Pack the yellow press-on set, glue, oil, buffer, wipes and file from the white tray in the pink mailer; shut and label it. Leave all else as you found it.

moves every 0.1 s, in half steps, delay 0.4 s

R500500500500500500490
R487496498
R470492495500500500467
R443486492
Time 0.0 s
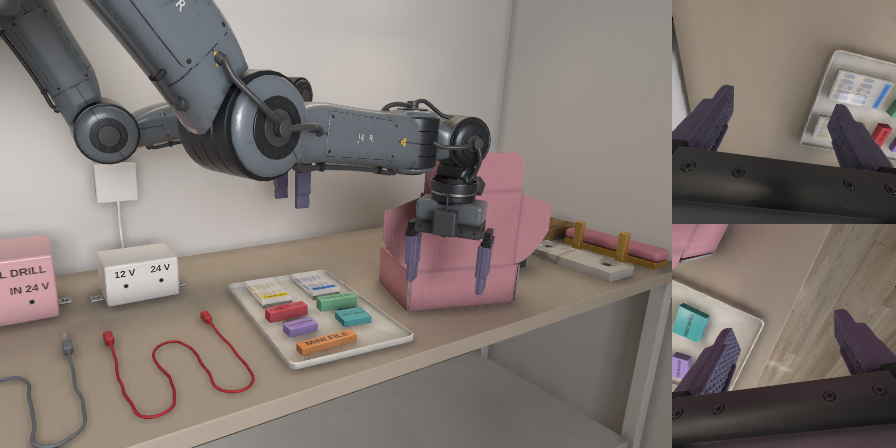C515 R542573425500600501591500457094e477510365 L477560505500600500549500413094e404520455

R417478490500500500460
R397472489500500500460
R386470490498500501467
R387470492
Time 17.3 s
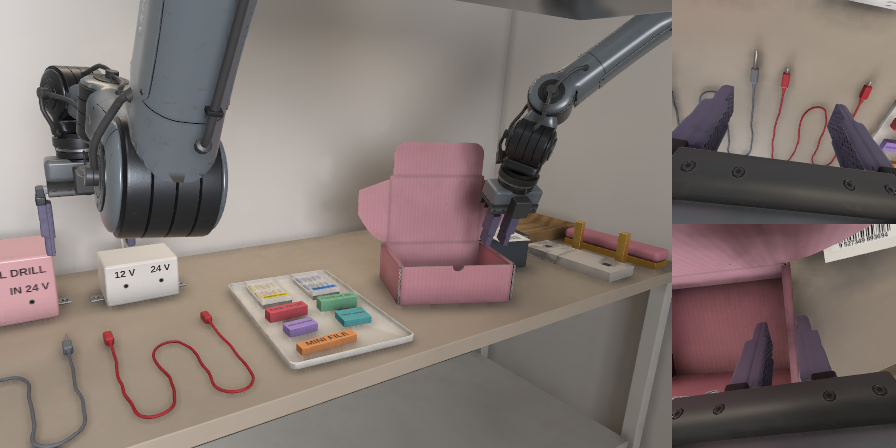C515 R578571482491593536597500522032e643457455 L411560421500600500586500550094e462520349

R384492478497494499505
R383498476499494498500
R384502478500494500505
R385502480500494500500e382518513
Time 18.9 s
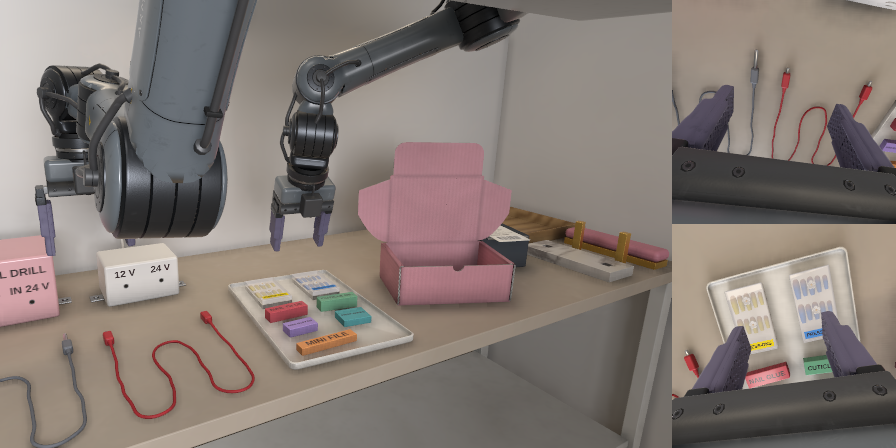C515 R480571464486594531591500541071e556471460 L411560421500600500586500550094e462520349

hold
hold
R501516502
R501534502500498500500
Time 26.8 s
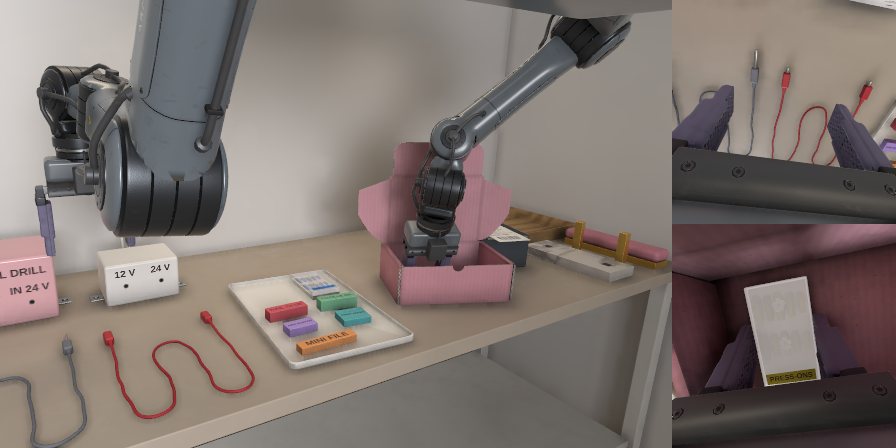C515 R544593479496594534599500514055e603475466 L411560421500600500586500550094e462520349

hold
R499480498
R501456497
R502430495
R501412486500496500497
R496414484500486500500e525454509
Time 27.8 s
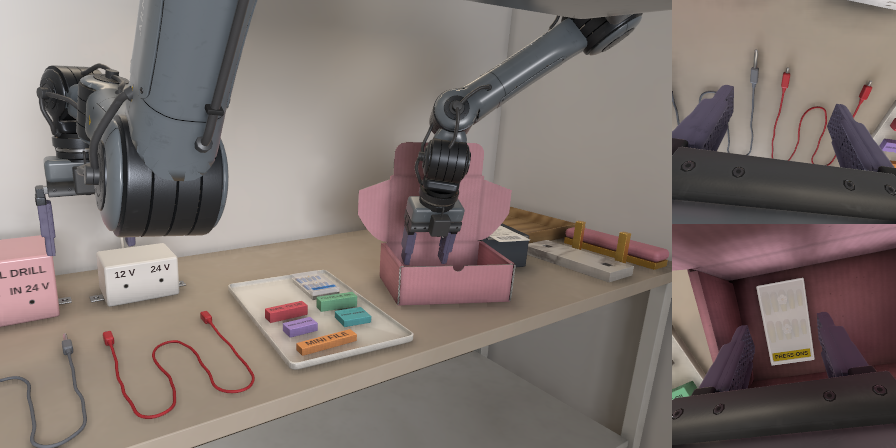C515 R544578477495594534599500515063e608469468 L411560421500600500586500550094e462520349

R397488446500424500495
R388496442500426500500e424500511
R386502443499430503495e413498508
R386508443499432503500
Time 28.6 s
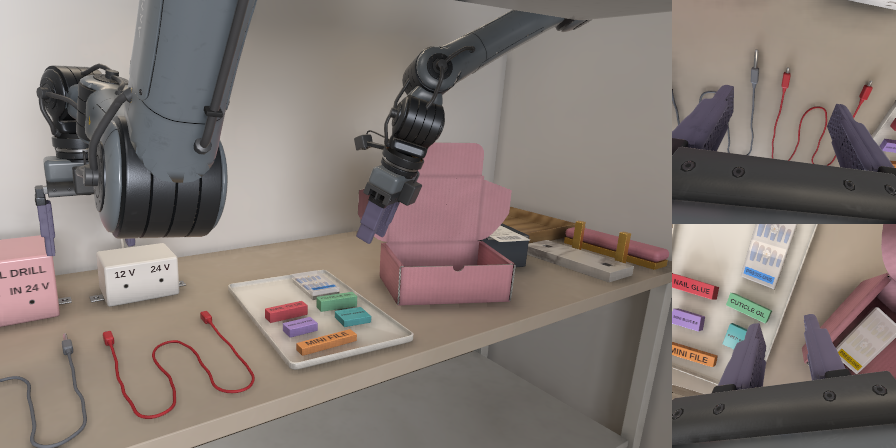C515 R513565459469594517548500588040e595461471 L411560421500600500586500550094e462520349

R436540461500428500497
R463534477500442500500
R484526491501460502497
R497516499501480502497
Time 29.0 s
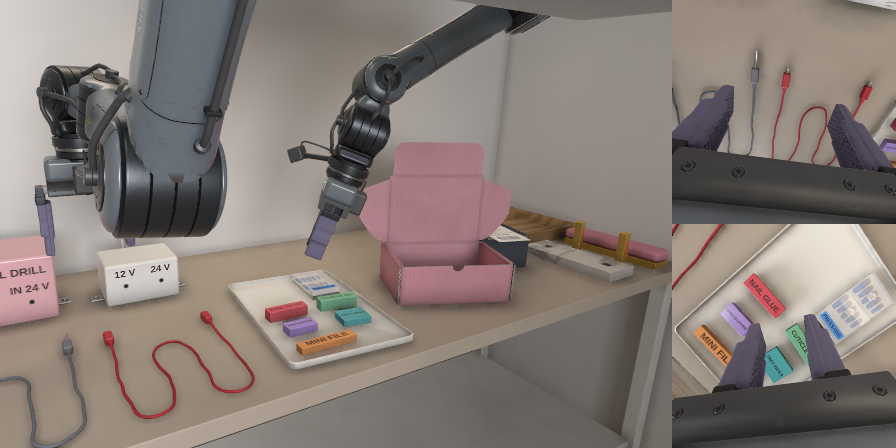C515 R488569446465594498494500600040e573463468 L411560421500600500586500550094e462520349

hold
hold
hold
hold
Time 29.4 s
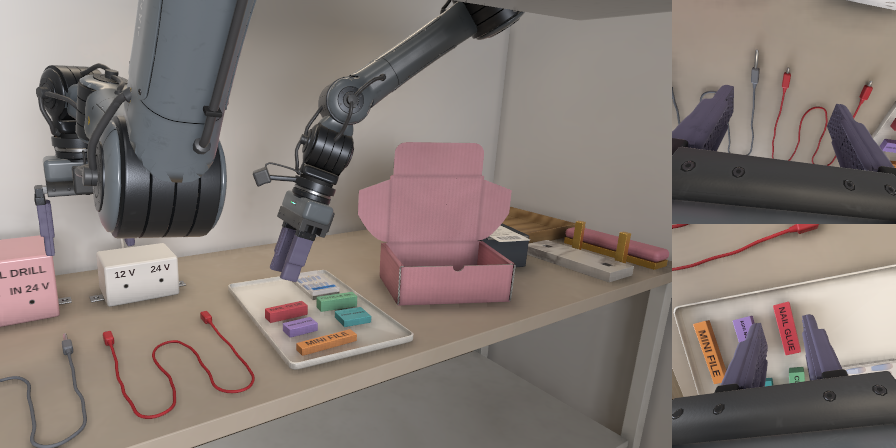C515 R478577440469593483452500588037e559466463 L411560421500600500586500550094e462520349

R502516499
R504534498499498498500
R504550498
R503556501
R504552498
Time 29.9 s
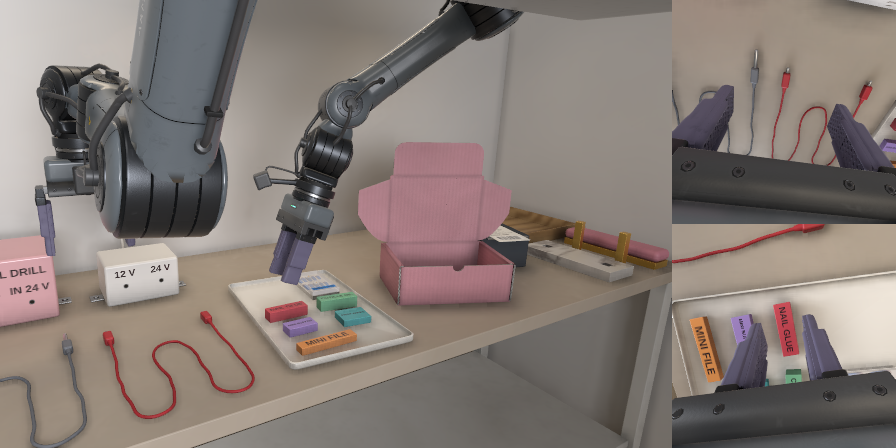C515 R479577440469593482450500586037e559466463 L411560421500600500586500550094e462520349

R502536499500500500482
R498518501
R498506501
hold
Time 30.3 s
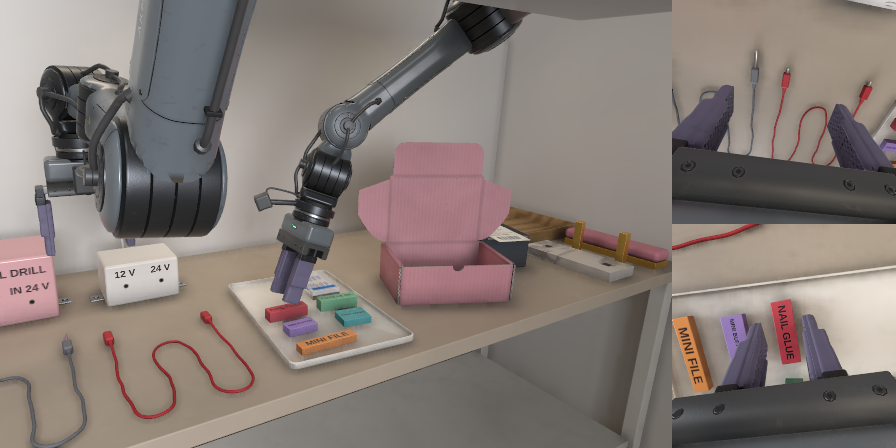C515 R479588440470593481449501586037e557473460 L411560421500600500586500550094e462520349

hold
hold
hold
hold
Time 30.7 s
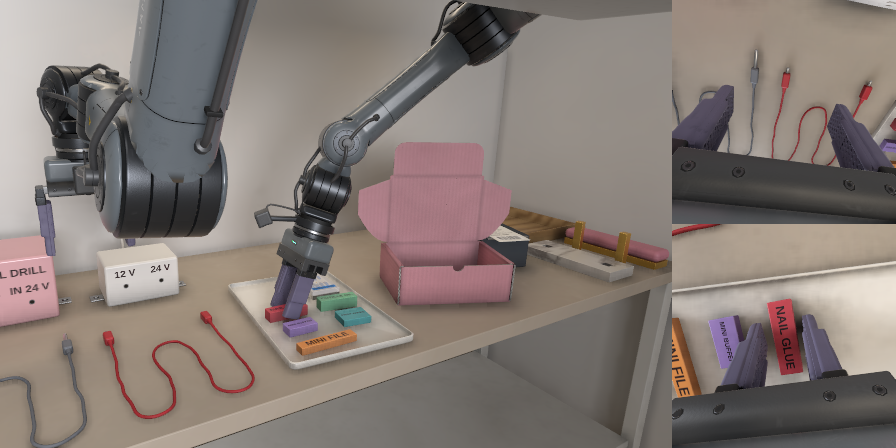C515 R479593440470593481449501586037e555476457 L411560421500600500586500550094e462520349

R500480500500500500497
R501458502
R503442505500510500500e518458525
R510436506500526500500e531458529
R529440516500546500500
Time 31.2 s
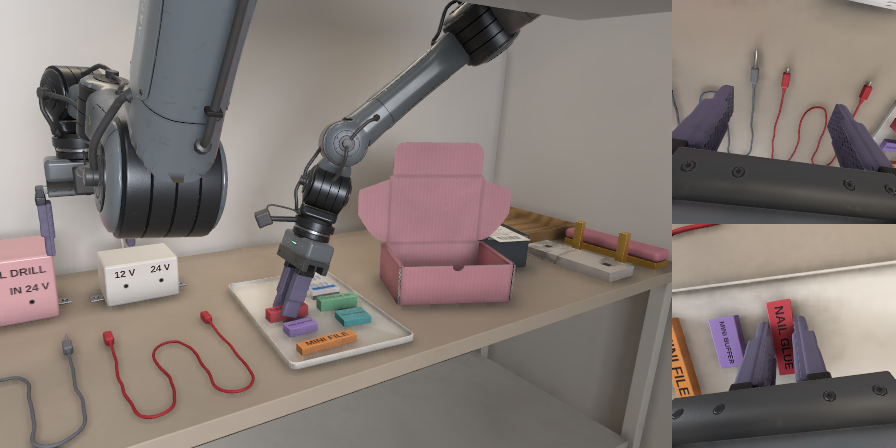C515 R479593440470593481449501586021e555476458 L411560421500600500586500550094e462520349

R554448530500562500500
R582454543500568500500
R599460549500566500500
R607468552500562500500
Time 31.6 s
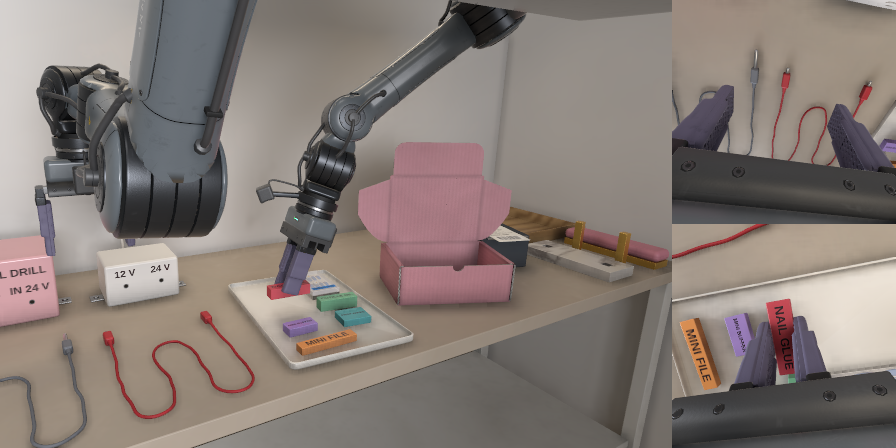C515 R480581441468593485457500590021e560468463 L411560421500600500586500550094e462520349

R610474553500560500500e607482509
R610478553500556500500e606478503
R611482552500554500500e604480495
R614486553500556500500
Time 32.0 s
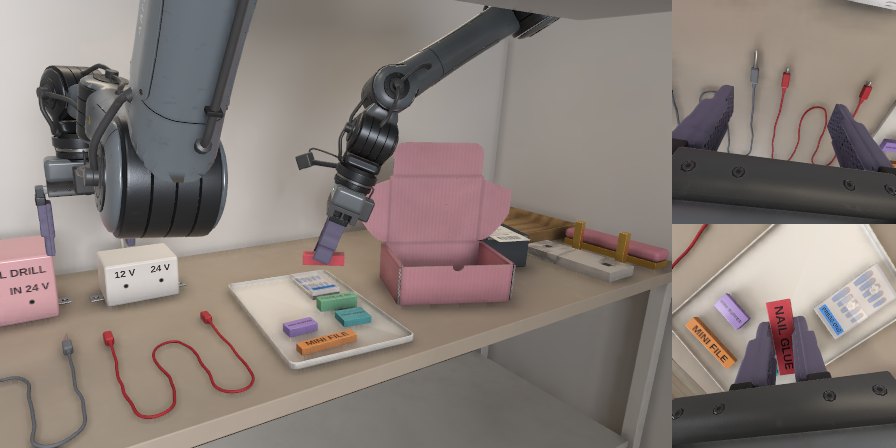C515 R497570450464593502505500600021e581464470 L411560421500600500586500550094e462520349

R614490553500558500500
R614494553500562500500
R610500550499566498500
R596512544499568498500e540494486
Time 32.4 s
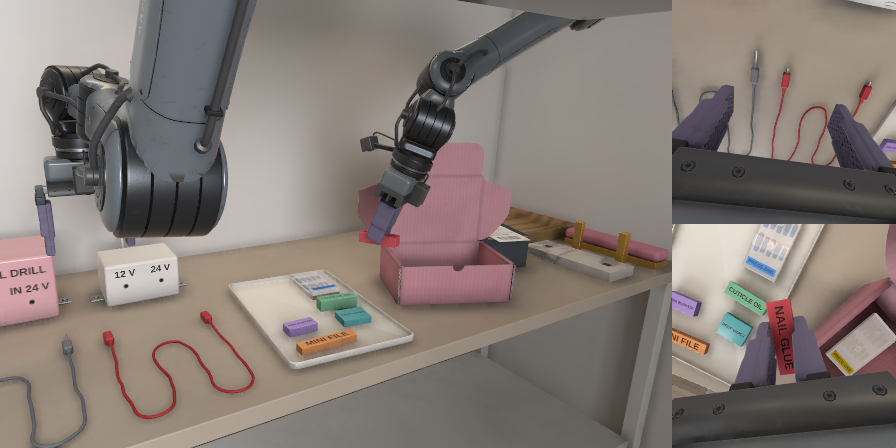C515 R522565462468593517548500588021e605460470 L411560421500600501586500550094e462520349

R575520535500566500500
R545524521502554499500
R523524508502538499500
R505514502500520500500
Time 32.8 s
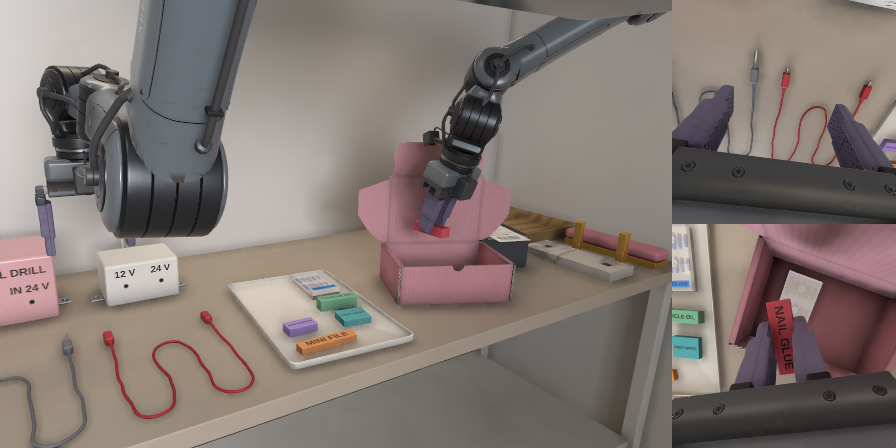C515 R547563473480593530583501555021e625458465 L411560421500600500586500550094e462520349

hold
R500500500
hold
R500502500
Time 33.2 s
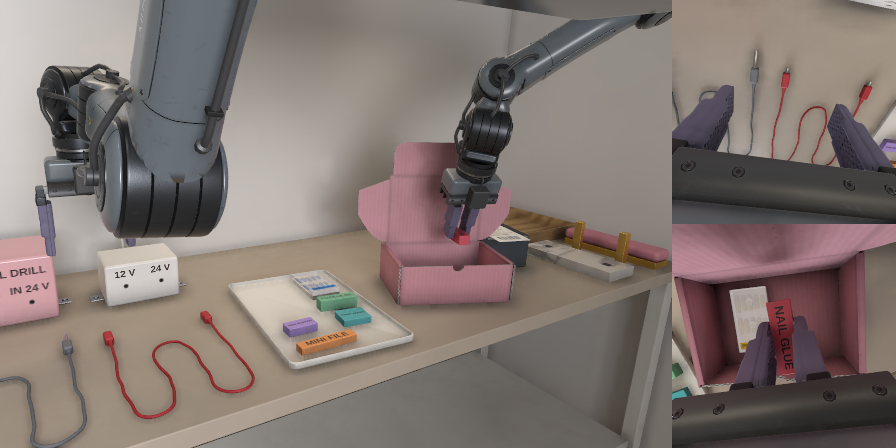C515 R558568479493593536599501517021e626460465 L411560421500600500586500550094e462520349

R499518503
R498540505
R498562510
R498574510500502500500
R499572507
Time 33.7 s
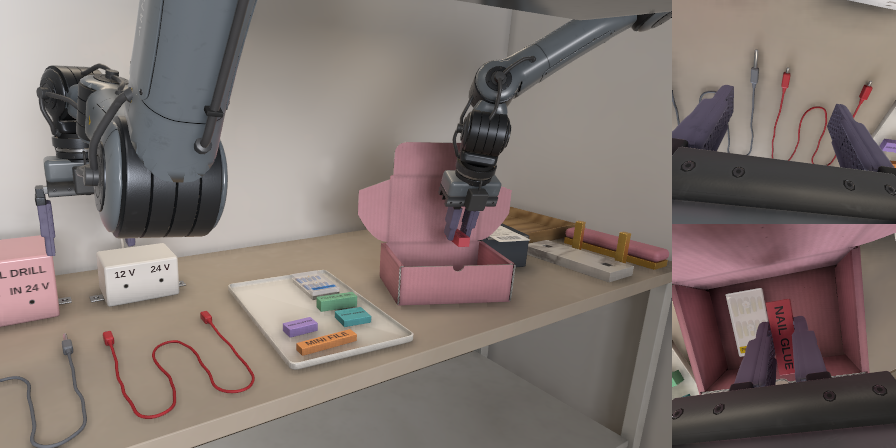C515 R559569479494593536599500514021e625460465 L411560421500600500586500550094e462520349

R499562503500500500500e470526503
R499546503e476520502
R499528503500500500508
R502514499500500500500
